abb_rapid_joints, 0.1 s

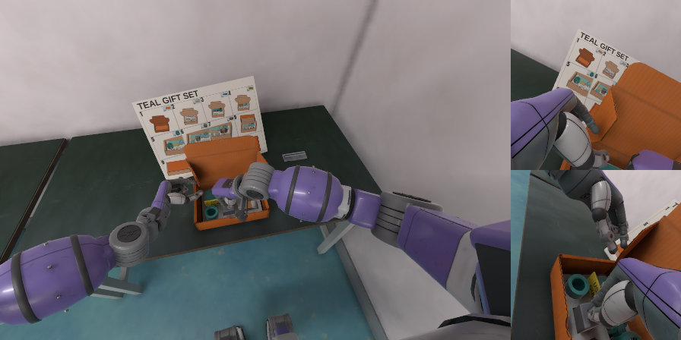R joints 48 28 -67 98 33 -51 13, 414 17 63, 0 0 -100, 64 77 0, 0, tips 14 42 124, 18 51 126, 6 45 63, -10 43 56. L joints 48 54 -82 108 140 34 -9, 453 99 135, 36 -79 -50, -91 -42 -1, 16, tips 15 -24 124, 16 -66 125, 6 -43 74, -10 -40 66. Torso joints 504. Base. Head -11 53. Camera 114 -15 640, 58 -12 -80, -20 -98 0
T_ROB_R: MoveAbsJ [48.4,27.6,-66.5,97.7,33.0,-51.3,13.3], vmax, fine, tool0;
T_ROB_R: g_MoveTo 0.0;
T_ROB_R: Set_thumb [14.1,41.6,124.2];
T_ROB_R: Set_index [18.2,50.9,125.6];
T_ROB_R: Set_middle [6.2,44.9,62.9];
T_ROB_R: Set_ring [-9.9,42.6,56.1];
T_ROB_L: MoveAbsJ [48.4,54.5,-82.1,108.3,139.8,34.4,-9.3], vmax, fine, tool0;
T_ROB_L: g_MoveTo 15.6;
T_ROB_L: Set_thumb [15.1,-24.2,124.1];
T_ROB_L: Set_index [15.7,-66.3,124.7];
T_ROB_L: Set_middle [6.3,-43.4,74.0];
T_ROB_L: Set_ring [-9.9,-40.2,65.9];
Set_torso [504.2];
Set_base [0.0,0.0,0.0];
Set_head [-11.5,53.4];

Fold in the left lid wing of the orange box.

T_ROB_R: MoveAbsJ [48.2,27.5,-66.6,97.3,32.9,-50.9,13.1], vmax, fine, tool0;
T_ROB_R: g_MoveTo 0.1;
T_ROB_R: Set_thumb [16.1,51.7,121.2];
T_ROB_R: Set_index [19.0,40.1,121.5];
T_ROB_R: Set_middle [6.2,44.9,63.1];
T_ROB_R: Set_ring [-9.9,41.9,56.7];
T_ROB_L: MoveAbsJ [48.5,53.9,-82.2,108.2,140.1,35.0,-9.7], vmax, fine, tool0;
T_ROB_L: g_MoveTo 14.5;
T_ROB_L: Set_thumb [15.0,-23.8,124.3];
T_ROB_L: Set_index [16.2,-63.7,124.6];
T_ROB_L: Set_middle [6.3,-43.5,73.4];
T_ROB_L: Set_ring [-9.9,-40.3,65.4];
Set_base [0.3,0.2,0.0];
Set_head [-11.5,53.3];
